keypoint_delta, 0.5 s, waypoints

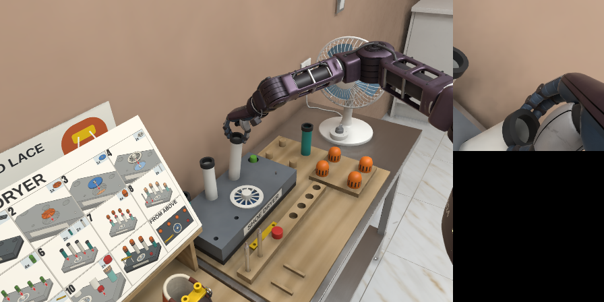R -13 558 870, -9 99 9, -83 -13 55, 34, tips 12 16 104, 20 63 105, 4 62 105, -9 36 47, -19 35 43. Base. Camera 794, -4 57 82, 100 8 0

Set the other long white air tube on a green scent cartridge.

R468524519513495493536508477t501519495i499491498m501491498r500500500l501499500 B500500500
